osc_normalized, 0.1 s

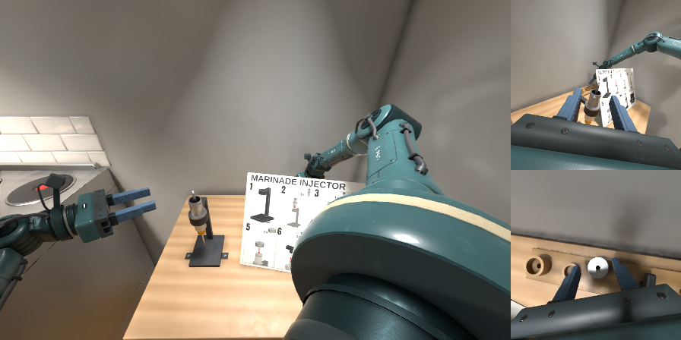R 383 -716 830, 40 -20 -89, -46 -89 -1, 57. L 507 -161 1058, -21 -97 -9, -98 22 0, 51. Base. Head -49 32. Camera 88 -68 1351, 56 -64 -52, -75 -66 0

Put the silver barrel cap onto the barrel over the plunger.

[-0.002, -0.002, -0.009, 0.000, 0.000, 0.000, -0.04, 0.000, 0.000, -0.006, 0.000, 0.000, 0.000, 0.07, 0.000, 0.000, 0.000, 0.000, 0.000]
